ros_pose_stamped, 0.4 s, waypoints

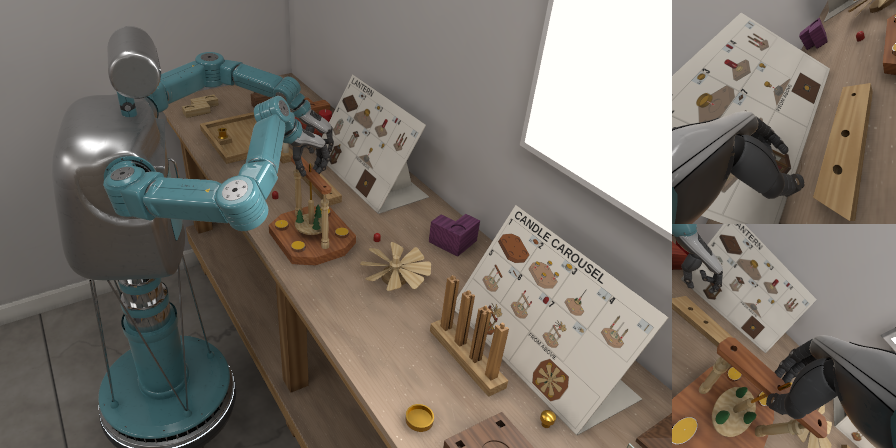R 514 -123 228, -1 0 -100, 97 26 -1, 23, tips 15 27 124, 24 66 125, 7 66 125. L 609 228 85, 0 0 -100, -94 34 0, 23, tips 15 -20 124, 15 -74 125, 6 -43 74. Base. Camera 270 -1520 1084, 18 79 -59, 98 -22 0
right_pose: {position: {x: 0.5141, y: -0.1225, z: 0.2282}, orientation: {x: -0.609, y: -0.793, z: 0.003, w: 0.002}}
right_gripper: {position: 0.0232}
right_thumb: {thumb_x: 0.0152, thumb_y: 0.0273, thumb_z: 0.1242}
right_index: {index_x: 0.0235, index_y: 0.0655, index_z: 0.1250}
right_middle: {middle_x: 0.0069, middle_y: 0.0655, middle_z: 0.1246}
left_pose: {position: {x: 0.6090, y: 0.2277, z: 0.0853}, orientation: {x: 0.574, y: -0.819, z: 0.000, w: 0.001}}
left_gripper: {position: 0.0231}
left_thumb: {thumb_x: 0.0154, thumb_y: -0.0203, thumb_z: 0.1244}
left_index: {index_x: 0.0153, index_y: -0.0736, index_z: 0.1254}
left_middle: {middle_x: 0.0063, middle_y: -0.0432, middle_z: 0.0743}
base: {forward: 0.0000, left: 0.0000, turn_left: 0.000}

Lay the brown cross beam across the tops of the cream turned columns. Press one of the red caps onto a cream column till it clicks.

right_pose: {position: {x: 0.5134, y: -0.1229, z: 0.2248}, orientation: {x: -0.609, y: -0.793, z: 0.003, w: 0.002}}
right_gripper: {position: 0.0084}
right_thumb: {thumb_x: 0.0163, thumb_y: 0.0406, thumb_z: 0.1210}
right_index: {index_x: 0.0229, index_y: 0.0598, index_z: 0.1238}
right_middle: {middle_x: 0.0059, middle_y: 0.0593, middle_z: 0.1224}
left_pose: {position: {x: 0.6085, y: 0.2275, z: 0.0852}, orientation: {x: 0.575, y: -0.818, z: 0.000, w: 0.001}}
left_gripper: {position: 0.0230}
left_thumb: {thumb_x: 0.0149, thumb_y: -0.0209, thumb_z: 0.1241}
left_index: {index_x: 0.0154, index_y: -0.0735, index_z: 0.1252}
left_middle: {middle_x: 0.0063, middle_y: -0.0436, middle_z: 0.0740}
